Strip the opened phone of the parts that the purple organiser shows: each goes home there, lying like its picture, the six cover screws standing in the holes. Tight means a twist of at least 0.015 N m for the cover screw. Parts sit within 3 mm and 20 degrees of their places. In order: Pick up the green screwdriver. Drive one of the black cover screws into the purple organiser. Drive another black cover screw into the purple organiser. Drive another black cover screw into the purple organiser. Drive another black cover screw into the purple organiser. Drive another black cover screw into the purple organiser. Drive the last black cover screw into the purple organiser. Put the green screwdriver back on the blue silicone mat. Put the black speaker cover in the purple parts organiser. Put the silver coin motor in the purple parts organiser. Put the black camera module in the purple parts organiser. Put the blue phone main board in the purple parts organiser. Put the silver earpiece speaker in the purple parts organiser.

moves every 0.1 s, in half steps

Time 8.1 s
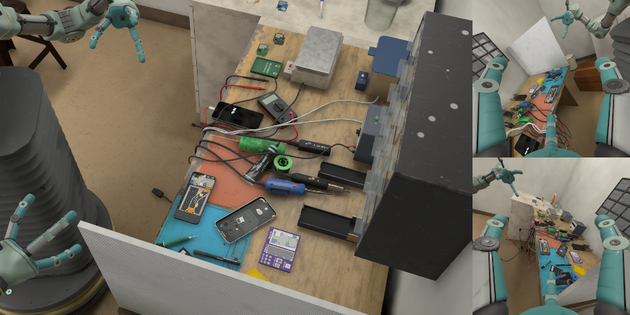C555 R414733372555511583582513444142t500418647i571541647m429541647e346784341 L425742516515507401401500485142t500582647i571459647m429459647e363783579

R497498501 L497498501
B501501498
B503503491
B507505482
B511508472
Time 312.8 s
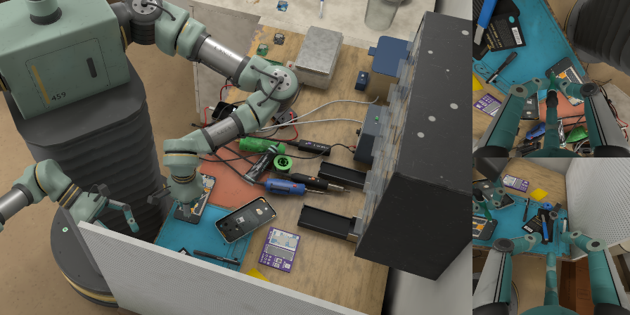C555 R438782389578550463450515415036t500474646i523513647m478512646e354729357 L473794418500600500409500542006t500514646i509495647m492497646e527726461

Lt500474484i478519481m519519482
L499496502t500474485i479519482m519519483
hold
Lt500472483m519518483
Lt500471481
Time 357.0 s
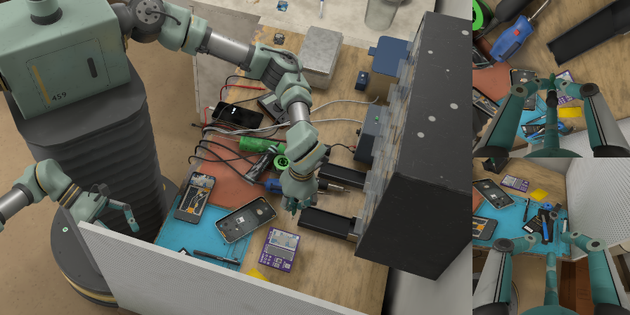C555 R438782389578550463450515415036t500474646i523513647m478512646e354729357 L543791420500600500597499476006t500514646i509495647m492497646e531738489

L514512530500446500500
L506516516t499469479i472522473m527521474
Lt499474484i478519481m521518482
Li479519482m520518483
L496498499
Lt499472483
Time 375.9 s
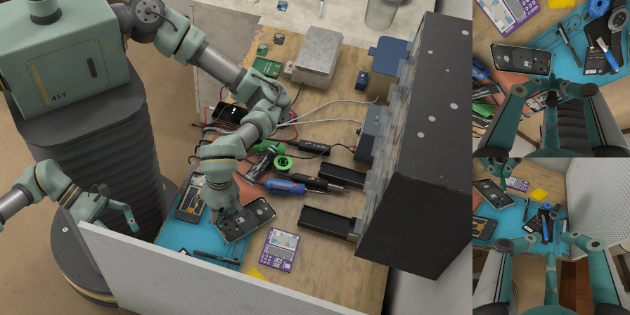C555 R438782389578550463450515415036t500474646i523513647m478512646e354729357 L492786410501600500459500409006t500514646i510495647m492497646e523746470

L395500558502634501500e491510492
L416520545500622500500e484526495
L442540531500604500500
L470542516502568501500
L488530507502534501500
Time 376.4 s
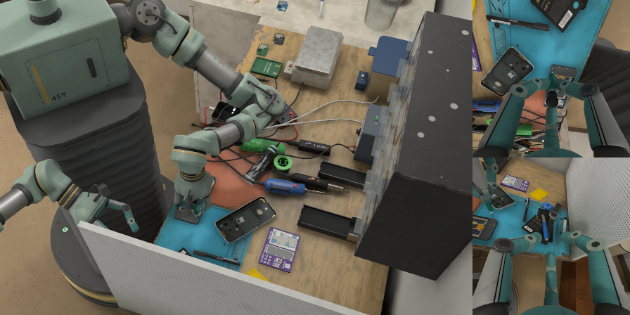C555 R438782389578550463450515415036t500474646i523513647m478512646e354729357 L478791417500600500408500461006t500514646i510495647m492497646e520752470

L496516502t499471481i475520478m524520478
L499510502t499474484i479518482m520518482
Lt499474484
Lt499473483
Lt499472482
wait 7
L498498499
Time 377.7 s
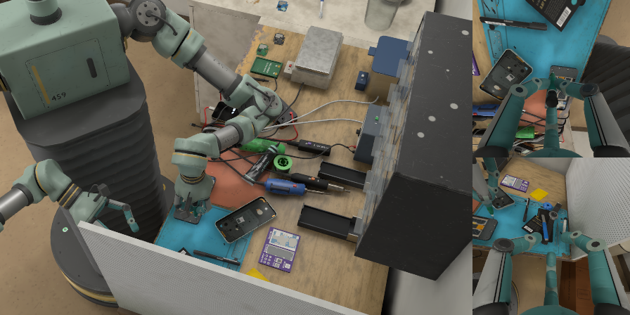C555 R438782389578550463450515415036t500474646i523513647m478512646e354729357 L478793418500600500407500464006t500514646i510495647m492496646e518755471

L498502499
L498506499
L497508501
hold
Lt499472482i477519481m522519481
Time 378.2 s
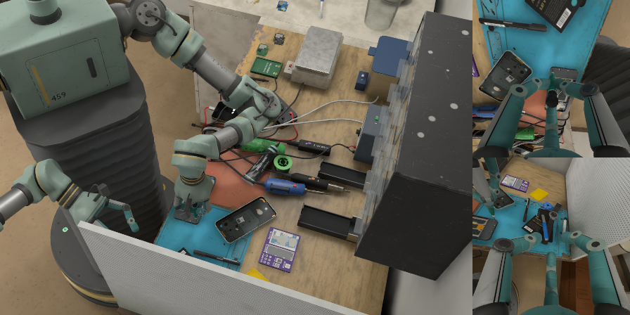C555 R438782389578550463450515415036t500474646i523513647m478512646e354729357 L478794417500600500407500464006t500514646i510495647m492496646e518756471

Lt499469479i473521476m525521476
Lt499467477i470522473m528522473
Lt499467476i469523470m529523470
L501504503500492500500m529523471
L499504504500452500500t499467476
L498504506500406500500e511486502
L497504508500372500500
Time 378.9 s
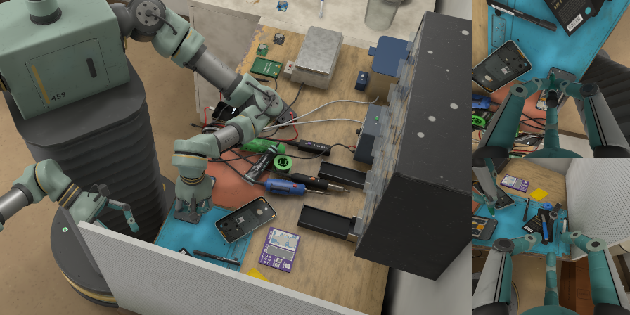C555 R438782389578550463450515415036t500474646i523513647m478512646e354729357 L478794417500600500422500437006t500514646i510495647m492497646e519754471

L497504508500358500500
L497504508500354500500e514474500
L496504507500352500500e513474499
L494504506500352500500e510476495
L494504506502352501500e512474493
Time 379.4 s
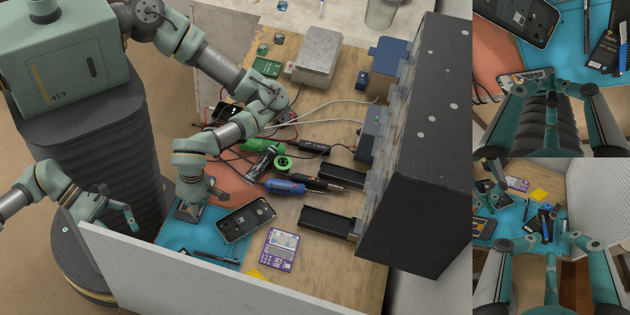C555 R438782389578550463450515415036t500474646i523513647m478512646e354729357 L477794418500600499516499401006t500514646i510495646m492497646e522748470

L495504504502352501500e510476492
L493504503502352501500
L494504501500352500500
L494504501500352500500e505478492
L496504499500352500500
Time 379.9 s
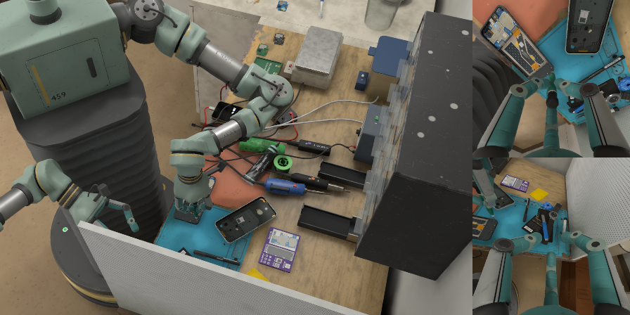C555 R438782389578550463450515415036t500474646i523513647m478512646e354729357 L477794418501600500590499457006t500514646i510495646m492497646e525741468

L496504499499352502500
L497504498500352500500
L498504499500354500500e504482491
L499504497502354501500
L499504497499352502500
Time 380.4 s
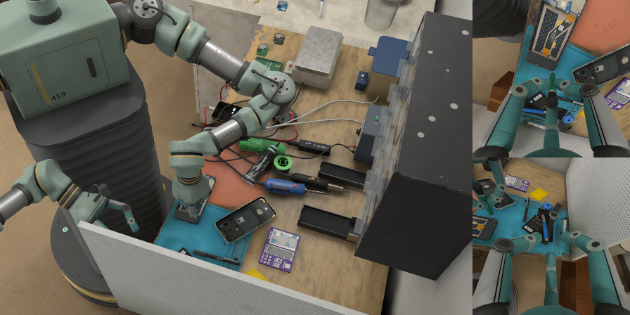C555 R438782389578550463450515415036t500474646i523513647m478512646e354729357 L476794417501600500582500558006t500514646i510495646m492497646e526736466

L501504498499352502500e503484495
L501504498500352500500
L503504499500352500500
L503504499500352500500e502484494
L503504502500352500500
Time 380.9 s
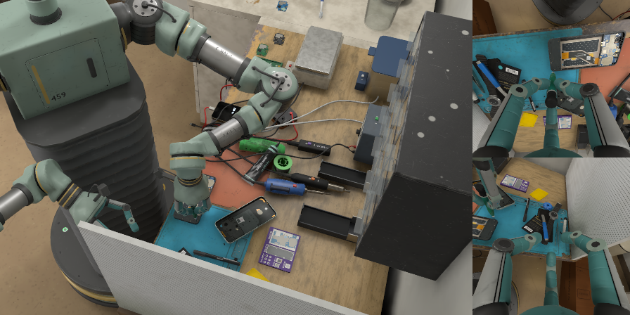C555 R438782389578550463450515415036t500474646i523513647m478512646e354729357 L477794416500600500478500597006t500514646i510495646m492497646e527731464

L503504502500354500500
L505504503500354500500e504486501
L504502505500360500500
L504498505500398500500
L502492504
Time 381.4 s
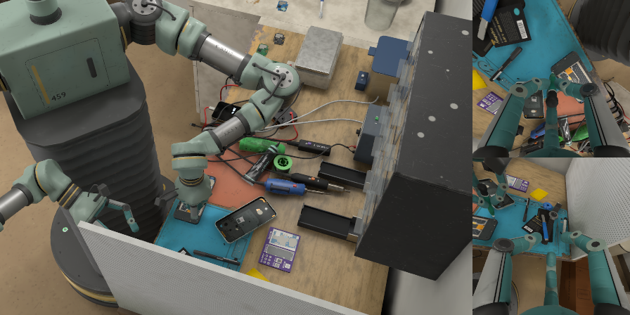C555 R438782389578550463450515415036t500474646i523513647m478512646e354729357 L478794416500600500408500540006t500514646i510495647m492497646e528727464

L501492503
Lt499469479i472521474m527522475
Lt499474484i478518482m520519482
Li479518483m519519483
Lt499474484
L497496501500508500500t499473482
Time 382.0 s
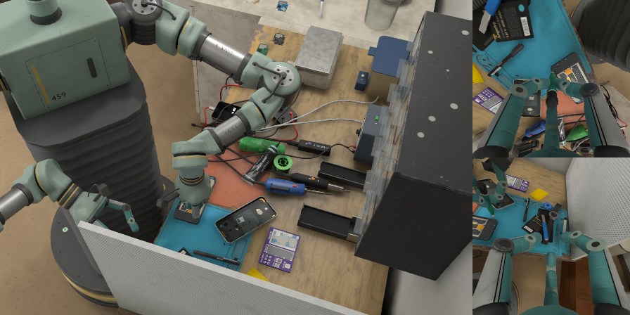C555 R438782389578550463450515415036t500474646i523513647m478512646e354729357 L478794417500600500407500537007t500514646i510495647m492497646e528726464

L497494501500546500500
L494492501500592500500
L494494501500628500500e496522502
L493496503500642500500t499471481i477519480m522519480
L493498503500646500500t499469479i473521477m525521477
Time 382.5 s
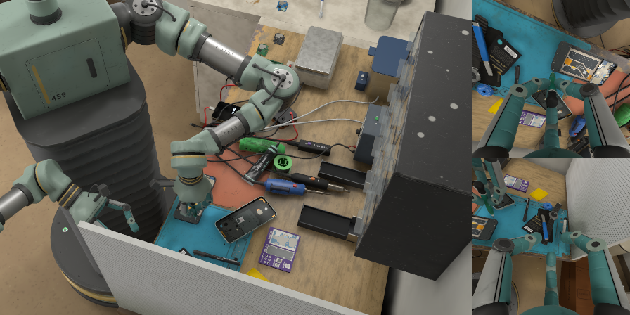C555 R438782389578550463450515415036t500474646i523513647m478512646e354729357 L477793417500600500455500589006t500514646i510495647m492497646e528728464

L493498503500646500500t499467476i470522472m528522472e495528504
L495498504500646500500t499467476i469523470m529523470
L495498504500646500500t499467476
L497496505500646500500m529523471e494526506
L497498505500646500500
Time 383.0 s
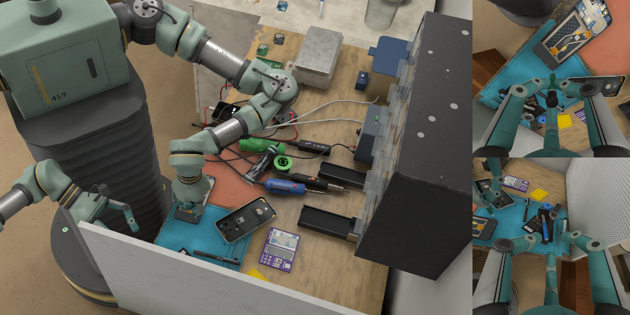C555 R438782389578550463450515415036t500474646i523513647m478512646e354729357 L476793417500600500557500582006t500514646i510495647m492497646e527733465

L497496505500646500500
L498498506500646500500e493528507
L501498506500646500500
L501498506500646500500e491534511
L501498506500646500500
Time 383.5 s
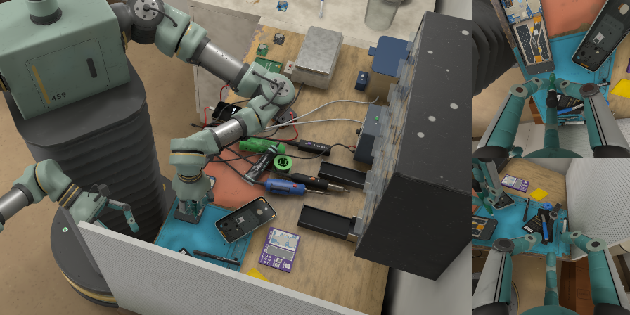C555 R438782389578550463450515415036t500474646i523513647m478512646e354729357 L476793418500600500600500490006t500514646i510495647m492497646e525739468

L502496504500646500500
L502498504500646500500e488532507
L502498504500646500500
L502498501498646499500
L502498501498646499500e484536506
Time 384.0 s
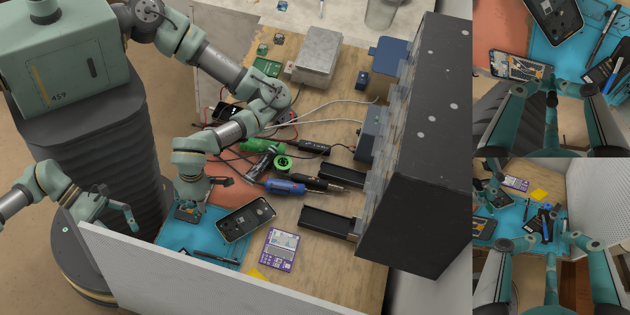C555 R438782389578550463450515415036t500474646i523513647m478512646e354729357 L477793418500600500539500408006t500514646i510495647m492497646e523745470

L503496499500646500500
L503498499500646500500e481540504
L504496498500646500500
L501498498500646500500e476542501
L499496497500646500500
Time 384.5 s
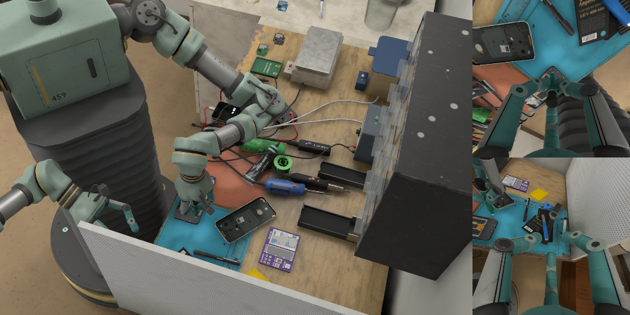C555 R438782389578550463450515415036t500474646i523513647m478512646e354729357 L478793418500600500438500422006t500514646i510495647m492497646e520752471

L499498497500638500500
L498500499500598500500
L498502499498552499500
L499502502
Lt499471481i475520477m523520478
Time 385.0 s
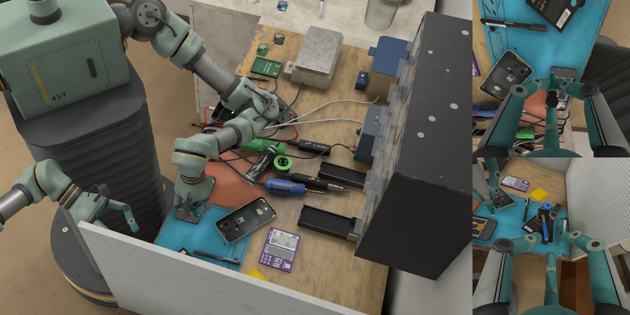C555 R438782389578550463450515415036t500474646i523513647m478512646e354729357 L478793417500600500406500465006t500514646i510495647m492497646e517757471

Lt499474484i479518482m519518483
Lt499474484
Lt499474484
Lt499472482
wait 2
L499498502
L499500502
L499504502
L499508502500492500500
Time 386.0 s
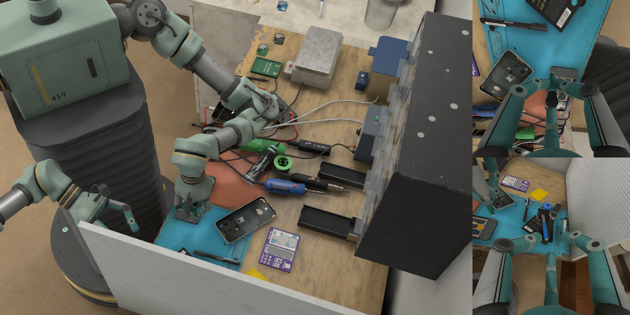C555 R438782389578550463450515415036t500474646i523513647m478512646e354729357 L478794417500600500406500465006t500514646i510495647m492496646e516758471

L498506503500452500500
L498504506500406500500t499472482i477519480m522519481
L498504506500370500500t499470479i473521476m525521477
L498504506500358500500t499468477i470522472m528522473e519470500
L497504505502354501500t499467476i469523470m529523471
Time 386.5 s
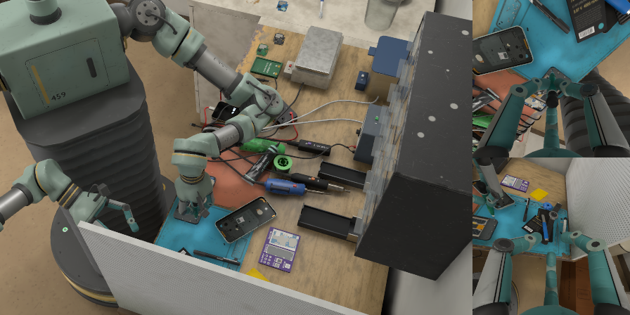C555 R438782389578550463450515415036t500474646i523513647m478512646e354729357 L478794418500600499436500423006t500514646i510495647m492497646e520753471

L496504507502352501500
L495504504500352500500e513474494
L494504506500352500500
L493504503500352500500
L493504503500352500500e510476492
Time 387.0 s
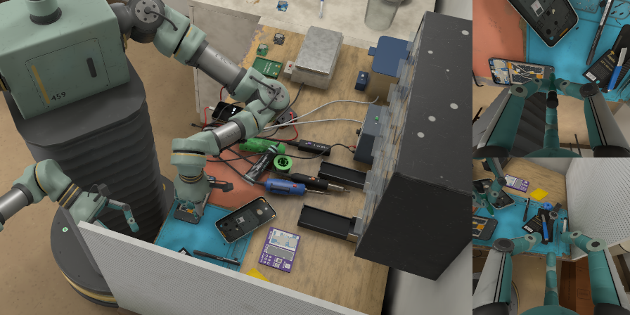C555 R438782389578550463450515415036t500474646i523513647m478512646e354729357 L477794418500600500546500411006t500514646i509495646m492497646e523746470

L494504501500352500500
L494504501500354500500
L496504499500352500500e505480492
L497504498499352502500
L497504498501352503500
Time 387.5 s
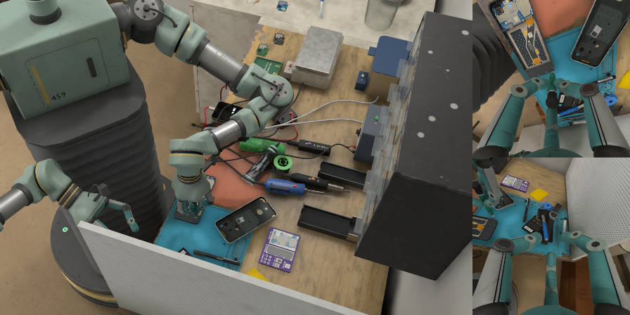C555 R438782389578550463450515415036t500474646i523513647m478512646e354729357 L476794418501600500600499498006t500514646i509495646m492497646e525740468

L499504497499352502500e504482493
L499504497502352501500
L499504497500352500500
L501504498500354500500e503482492
L501504498500354500500
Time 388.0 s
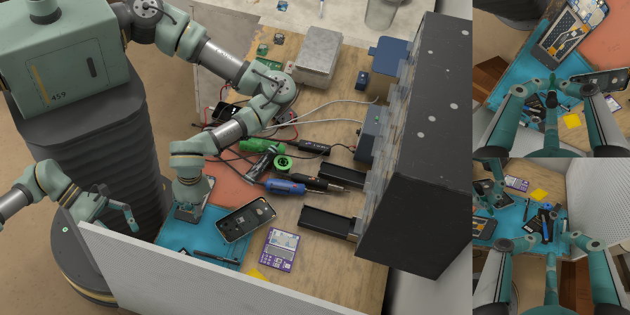C555 R438782389578550463450515415036t500474646i523513647m478512646e354729357 L476794417500600500550500587006t500514646i509495646m492497646e526735466

L503504499500352500500
L503504499500352500500
L504504501500352500500e504486498
L503504502500352500500
L505504503500352500500
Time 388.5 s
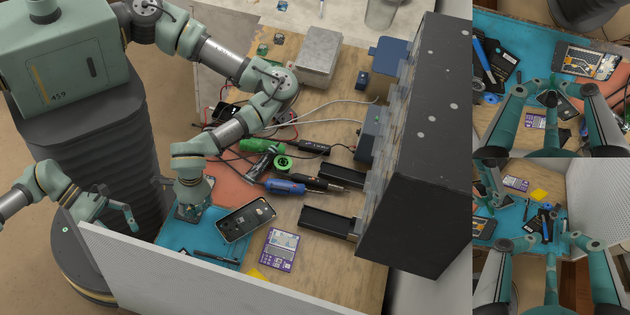C555 R438782389578550463450515415036t500474646i523513647m478512646e354729357 L477794416500600500448500586006t500514646i509495646m492497646e527730465

L504502505500360500500
L504498505500400500500
L501492506500446500500
L501492503
L499492502t499469479i472522474m527522475
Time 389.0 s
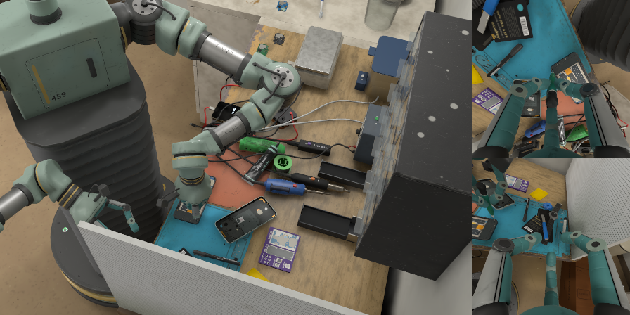C555 R438782389578550463450515415036t500474646i523513647m478512646e354729357 L478794417500600500407500537006t500514646i509495646m492497646e528726464

Lt499474484i478519482m520519482
Li479518483m520518483
hold
L499496502498508499500t499472483i479519482
L497496501498546499500t499472482e497514501
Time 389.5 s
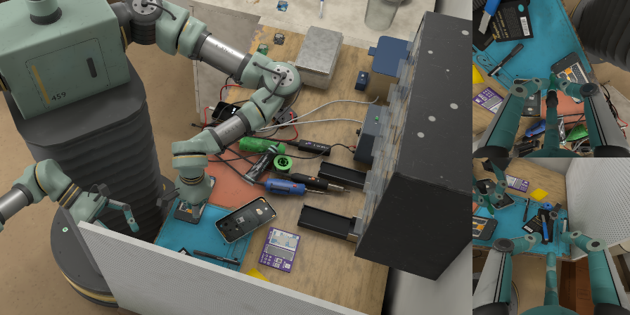C555 R438782389578550463450515415036t500474646i523513647m478512646e354729357 L478793417500600500408500538007t500514646i510495647m492496646e528726464

L494494501500592500500
L494494501500628500500
L494494501500642500500t499471481i477519480m522519481e495526504
L494496501500646500500t499468478i473521476m525521477
L493498503500646500500t499466476i470522472m528522473
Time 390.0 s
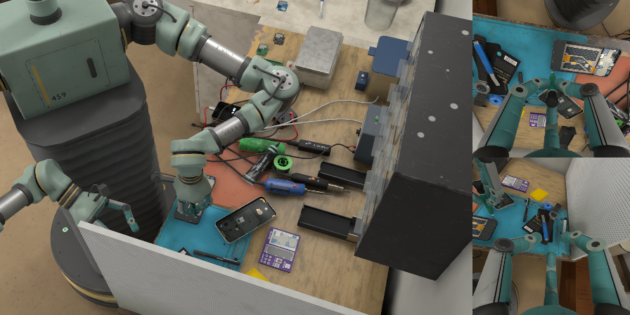C555 R438782389578550463450515415036t500474646i523513647m478512646e354729357 L477793417500600500465500594006t500514646i510495647m492496646e527730465

L493498503500646500500t499467476i469523470m529523471
L495498504500646500500t499467476e492528505
L496498507500646500500t499467476
L496498507500646500500
L498498506500646500500e491530506
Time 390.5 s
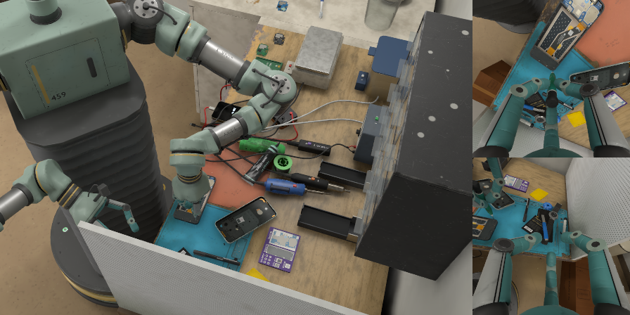C555 R438782389578550463450515415036t500474646i523513647m478512646e354729357 L476793417500600500565500576006t500514646i509495647m492497646e526735467

L498498506500646500500
L499498504500646500500
L499498504498646499500e490530505
L501496506498646499500
L501496506498646499500e487536508
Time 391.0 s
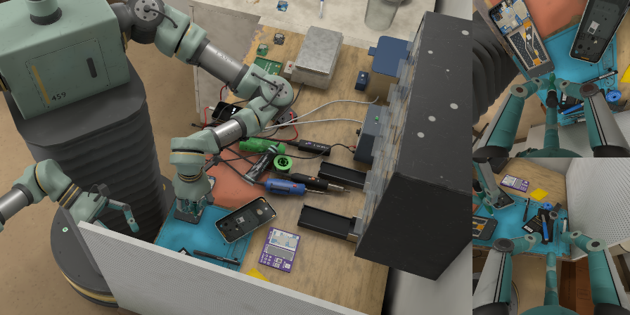C555 R438782389578550463450515415036t500474646i523513647m478512646e354729357 L476793418500600500595500469006t500514646i509495647m492497646e525741468

L502496504500646500500
L503498502500646500500
L503498502500646500500e484534506
L503498502500646500500
L503498499498646499500
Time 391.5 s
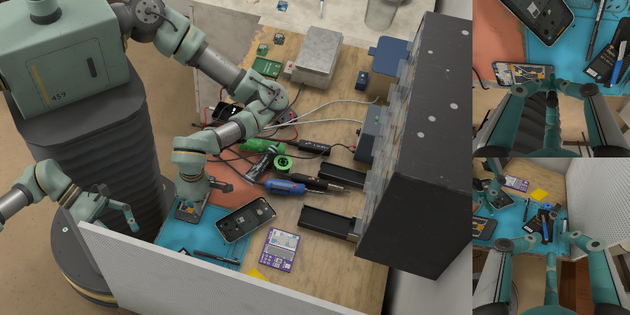C555 R438782389578550463450515415036t500474646i523513647m478512646e354729357 L477793418499600500519500402006t500514646i509495647m492497646e522748470

L503498499498646499500e481538504
L501498498498646499500
L501498498500646500500e474542500
L499498497500646500500
L499498497500638500500
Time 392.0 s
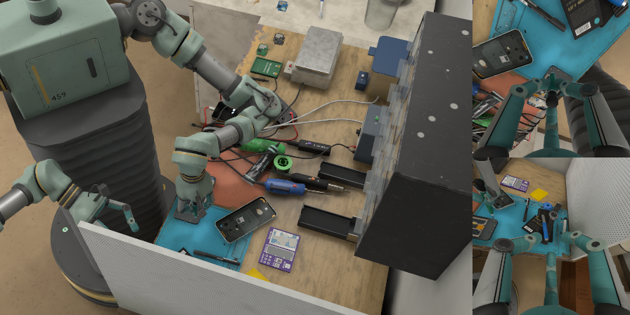C555 R438782389578550463450515415036t500474646i523513647m478512646e354729357 L478793418500600500423500436006t500514646i509495647m492497646e518756471

L498500499498598499500
L500502500498552499500
hold
Lt499471481i475521477m524520478
Lt499474484i479519482m520518483
Lt499474484
Lt499473483
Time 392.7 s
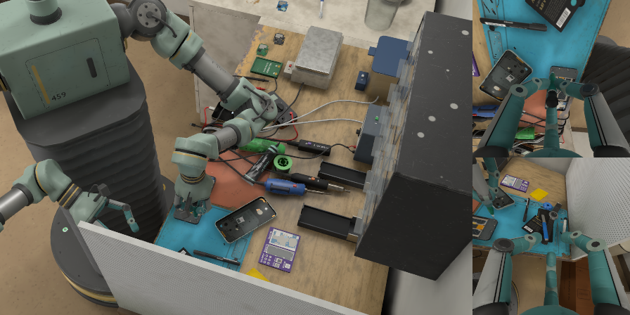C555 R438782389578550463450515415036t500474646i523513647m478512646e354729357 L478794417500600500406500465006t500514646i510495647m492496646e516759471

Lt499472482
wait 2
L499498502
L499500502e502496497
L499504502e503496499
L499506502501492498500e504496501
L499504504500452500500
L498504506500406500500t499471481i475520479m523520479
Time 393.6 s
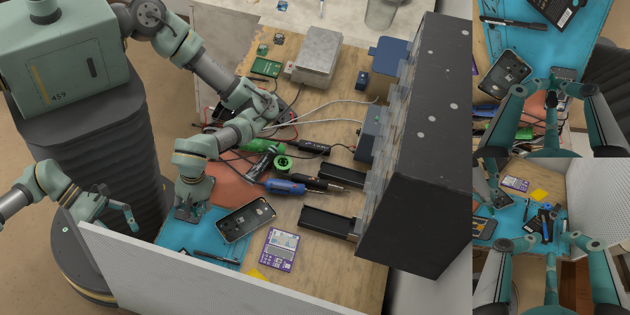C555 R438782389578550463450515415036t500474646i523513647m478512646e354729357 L478794417500600500409500459006t500514646i510495647m492496646e517758471

L498504506500370500500t499468478i472522474m527522475
L498504506500358500500t499467476i469523470m530523470e518470498
L497504505502354501500t499467477m529523471
L496504507502352501500t499467477
L494504506500352500500e513474494
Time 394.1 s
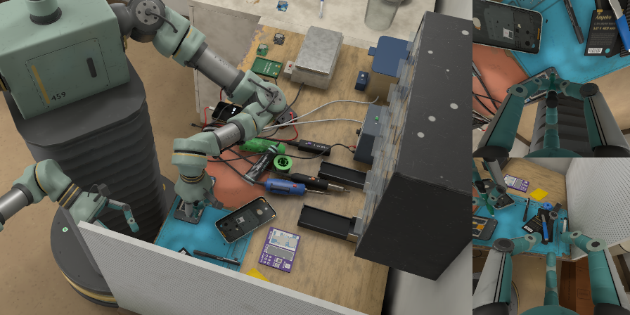C555 R438782389578550463450515415036t500474646i523513647m478512646e354729357 L478794418500600500474500404006t500514646i509495647m492497646e521750471

L494504506500352500500e510476495
L495504504500352500500e509480494
L495504504502352501500
L494504501502352501500
L494504501502352501500e507476490
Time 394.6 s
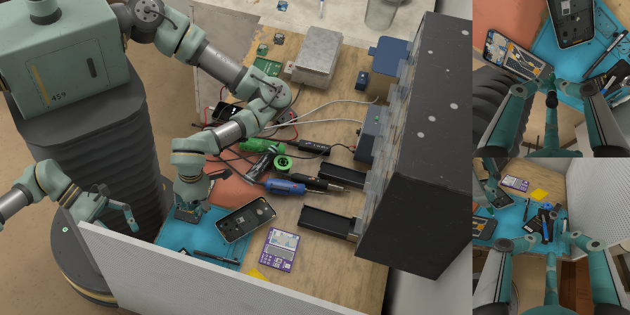C555 R438782389578550463450515415036t500474646i523513647m478512646e354729357 L477794418500600500579500439006t500514646i509495646m492497646e524744469

L496504499500352500500
L496504499500352500500
L497504498500354500500e504482491
L497504498499354502500
L499504497499352502500
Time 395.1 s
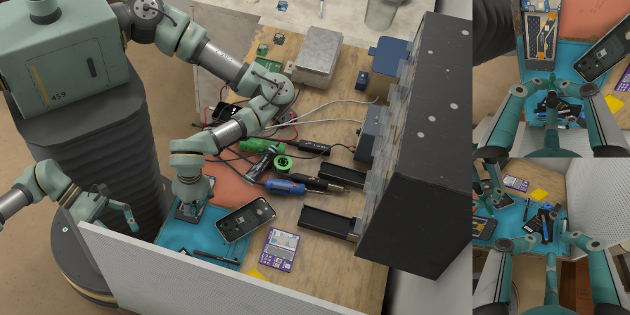C555 R438782389578550463450515415036t500474646i523513647m478512646e354729357 L476794418501600500596499529006t500514646i509495646m492497646e526738467

L499504497499352502500
L501504498502352501500e503482492
L501504498502352501500
L503504499500352500500
L502504501500352500500
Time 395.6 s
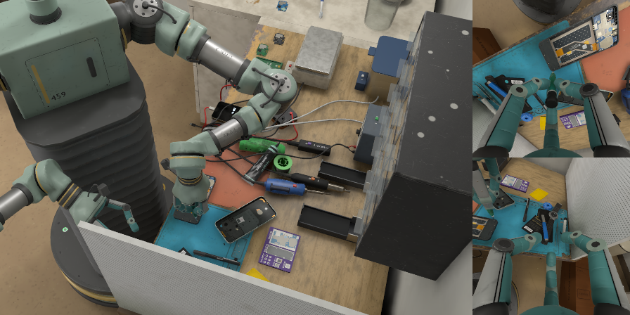C555 R438782389578550463450515415036t500474646i523513647m478512646e354729357 L477794417500600500510500600006t500514646i509495646m492497646e527733465

L503504502500352500500e504486498
L503504502499352502500
L505504503500352500500
L504502505500360500500
L502498504500400500500
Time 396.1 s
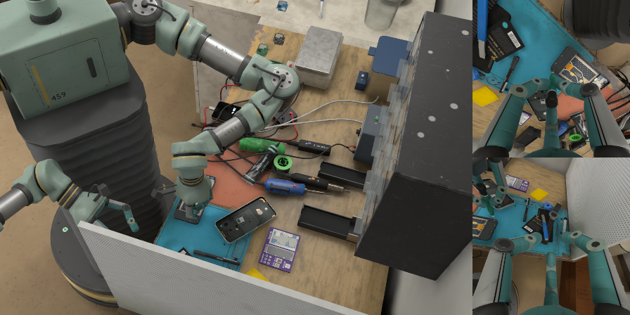C555 R438782389578550463450515415036t500474646i523513647m478512646e354729357 L477794417500600500424500565006t500514646i509495646m492497646e528728465

L501492503
hold
L499492502500496500500t499469478i472522474m527522474
Lt499474484i479519482m520519482
L498496503m519518483
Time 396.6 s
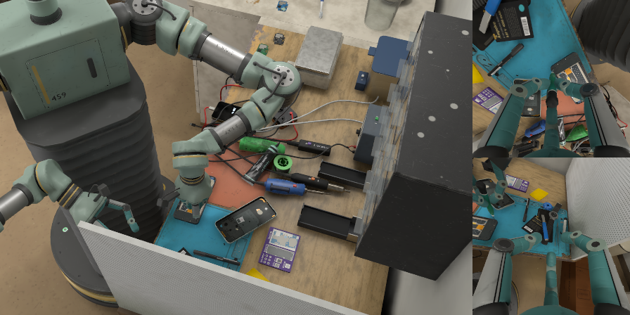C555 R438782389578550463450515415036t500474646i523513647m478512646e354729357 L478793417500600500407500536006t500514646i510495647m492497646e528726465

hold
L499496502500508500500t499473483m520518483e499510502
L497496501500548500500t499472482
L496494502500592500500
L494494501498628499500
